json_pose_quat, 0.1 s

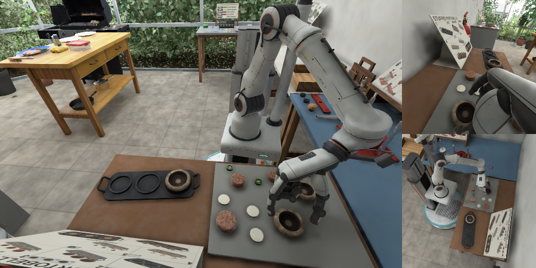R 568 159 69, 48 2 -88, 4 -100 0, 60, tips 21 11 177, 22 122 178, 9 62 105, -14 57 93, -30 55 84. Camera 890 -6 580, -75 -22 -63, -25 97 -3
{"arm": {"position": [0.568, 0.159, 0.069], "rotation": [0.003, -0.969, -0.022, -0.245], "gripper": 0.060, "thumb": [0.021, 0.011, 0.177], "index": [0.022, 0.122, 0.178], "middle": [0.009, 0.062, 0.105], "ring": [-0.014, 0.057, 0.093], "little": [-0.030, 0.055, 0.084]}}

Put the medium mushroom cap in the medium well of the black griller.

{"arm": {"position": [0.568, 0.159, 0.064], "thumb": [0.022, 0.010, 0.177], "ring": [-0.014, 0.057, 0.094]}}
